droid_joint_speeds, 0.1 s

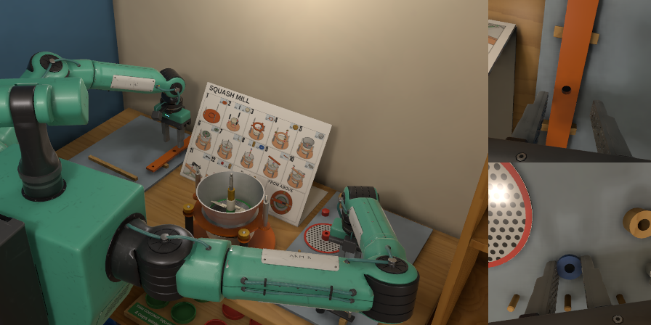R joints 95 76 -109 100 -92 76 23, 525 -504 22, 0 0 -100, 3 -100 0, 25. L joints 102 16 -123 59 -64 71 27, 756 149 66, 0 0 -100, 15 99 0, 46. Torso joints 621. Base. Camera -575 -683 1108, 74 33 -58, 42 -91 3

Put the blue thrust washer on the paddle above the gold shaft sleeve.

[0.07, 0.02, 0.05, 0.05, 0.02, 0.11, 0.02, 1.00, 0.00, 0.00, 0.00, 0.00, 0.00, 0.00, 0.00, 0.58, 0.001, 0.000, 0.000, 0.00]
